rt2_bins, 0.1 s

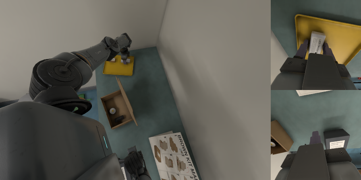R 126 -60 932, 0 0 -100, -10 -99 0, 0. L 359 688 819, 1 0 -100, -49 -87 0, 55. Base. Head 66 69. Camera 183 51 1702, 15 33 -93, 91 -41 0

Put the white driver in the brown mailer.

0 128 128 128 128 128 128 254 128 128 128 128 128 128 110 128 128 128 128 128
